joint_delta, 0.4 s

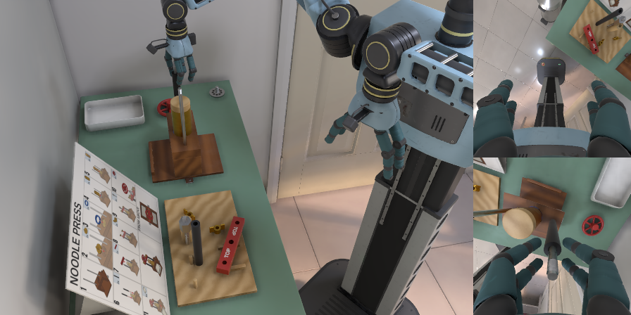R joints 56 119 -83 89 108 -68 73, 207 -667 278, -1 1 -100, -26 -96 -1, 30, tips 18 -23 131, 19 23 131, -19 23 131, -19 -23 131. L joints 123 18 -89 115 -57 87 7, 285 -14 472, 0 0 -100, 0 -100 0, 112, tips 19 66 131, 19 -66 131, -19 -66 131, -19 66 131. Torso joints 902. Base. Camera 906 263 1083, -50 -50 -71, -71 70 1

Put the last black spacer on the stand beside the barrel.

R497531574511505426503499t500500500i500500500m500500500r500501499 B500500500
